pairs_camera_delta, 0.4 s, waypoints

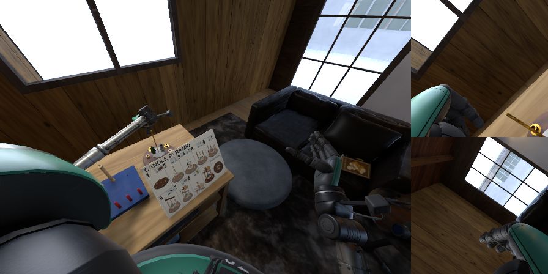R 304 17 423, -46 -71 53, 89 -38 26, 96, tips 15 -12 123, 21 106 124, 4 106 125, -13 107 122, -28 104 102. L -318 -36 738, -26 64 72, 53 72 -45, 17, tips 15 -24 124, 15 -69 126, 6 -44 74, -10 -40 67, -22 -39 60. Base. Head 22 43. Camera 767, 0 -73 -68

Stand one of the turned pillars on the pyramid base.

R: position x=+0 y=+0 z=+0 | L: position x=-77 y=+55 z=-57 rotation rx=+8.6 ry=-10.7 rz=-23.0 grip=+1 thumb thumb_x=+0 thumb_y=+0 thumb_z=+0 index index_x=+0 index_y=+0 index_z=+0 middle middle_x=+0 middle_y=+0 middle_z=+0 ring ring_x=+0 ring_y=+0 ring_z=+0 little little_x=+0 little_y=+0 little_z=+0 | base forward=+0 left=+0 turn_left=+0.0
